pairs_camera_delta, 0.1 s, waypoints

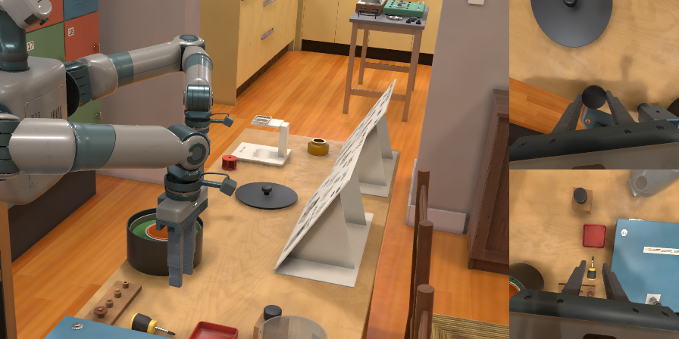R -140 199 1342, -6 92 38, -33 34 -88, 40. L -165 48 1970, -6 93 37, 27 38 -89, 57. Base. Camera 846, 6 -93 -37

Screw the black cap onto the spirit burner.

R: position x=+0 y=+0 z=+0 rotation rx=+0.1 ry=+0.0 rz=+0.3 | L: position x=+3 y=-46 z=-17 rotation rx=+2.2 ry=-32.1 rz=-13.0 grip=-10 | base forward=+0 left=+0 turn_left=+0.0
